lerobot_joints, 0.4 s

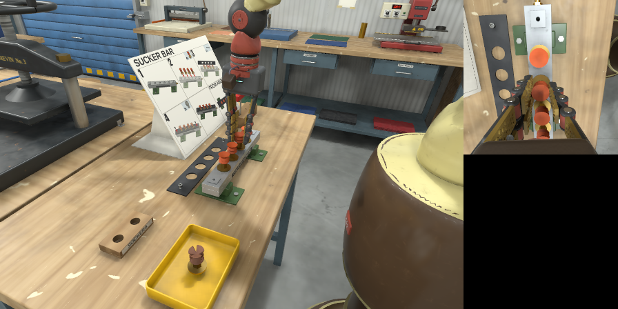R joints 11 3 38 103 0 34 87, 496 -93 99, 2 0 -100, -99 15 -2, 24. Torso joints 256. Camera 368 554 445, 19 -83 -53, -97 -24 2
{"j1.pos": 11.5, "j2.pos": 3.4, "j3.pos": 37.8, "j4.pos": 103.5, "j5.pos": 0.4, "j6.pos": 33.7, "j7.pos": 87.1, "grip.pos": 18, "t1.pos": 256.1}

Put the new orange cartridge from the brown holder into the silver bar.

{"j1.pos": 11.6, "j2.pos": 4.0, "j3.pos": 38.2, "j4.pos": 103.2, "j5.pos": 0.5, "j6.pos": 33.1, "j7.pos": 86.9, "grip.pos": 9, "t1.pos": 256.1}
